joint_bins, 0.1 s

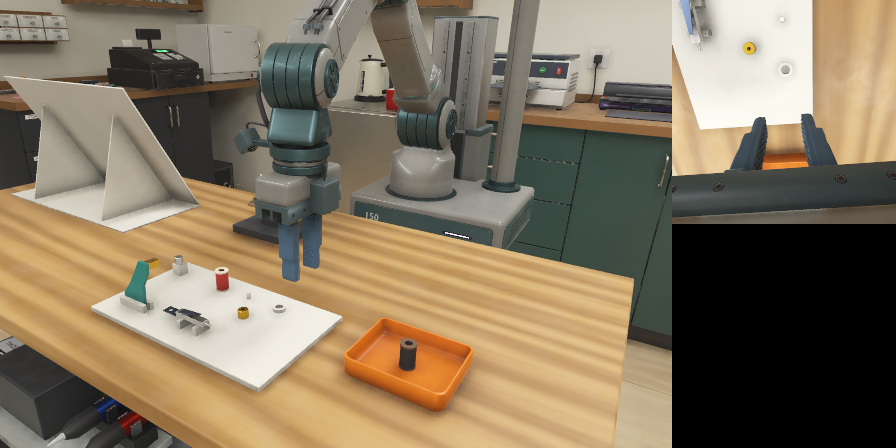R joints -2 40 11 80 -8 61 -77, 649 87 90, 0 0 -100, -100 -1 0, 33. Torso joints 453. Base. Camera 1090 414 353, -79 -50 -36, -54 84 1

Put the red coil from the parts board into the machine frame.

136 127 128 131 128 126 120 77 128 128 128 128
